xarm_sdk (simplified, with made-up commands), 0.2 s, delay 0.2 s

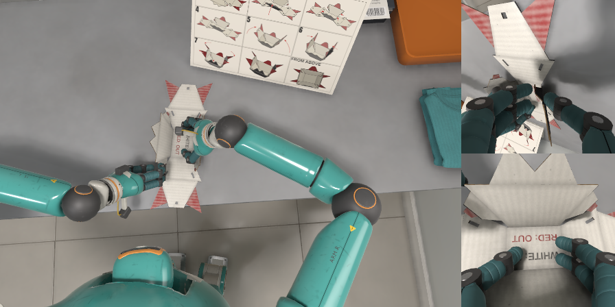R 465 -10 841, 7 53 -84, 100 0 9, 40, tips 0 -28 145, 12 30 146, -12 29 145. L 375 57 884, 46 -39 -80, 20 92 -34, 14, tips 0 16 145, 12 -15 146, -12 -15 146. Base. Camera 242 -149 1772, 21 2 -98, 8 -100 0
right.set_servo_cartesian([465.3, -9.7, 840.7, 174.0, -32.0, 93.5])
right.set_gripper_position(270)
right.move_thumb(0.0, -27.6, 144.7)
right.move_index(11.5, 29.6, 146.3)
right.move_middle(-11.5, 29.4, 145.2)
left.set_servo_cartesian([375.0, 57.4, 883.8, -156.9, 30.0, 179.9])
left.set_gripper_position(93)
left.move_thumb(0.0, 15.8, 145.4)
left.move_index(11.5, -15.0, 146.4)
left.move_middle(-11.5, -15.2, 146.4)
base.move(0.0, 0.0, 0.0)

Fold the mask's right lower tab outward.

right.set_servo_cartesian([463.0, -11.1, 829.8, 175.0, -31.6, 93.0])
right.set_gripper_position(289)
right.move_thumb(0.0, -30.3, 145.7)
right.move_index(11.5, 29.8, 146.3)
right.move_middle(-11.5, 29.6, 146.3)
left.set_servo_cartesian([382.9, 51.6, 872.1, -160.6, 31.4, 173.3])
left.move_thumb(0.0, 15.9, 145.4)
left.move_index(11.5, -14.7, 146.4)
left.move_middle(-11.5, -14.7, 146.4)
base.move(-0.1, -0.1, 0.0)
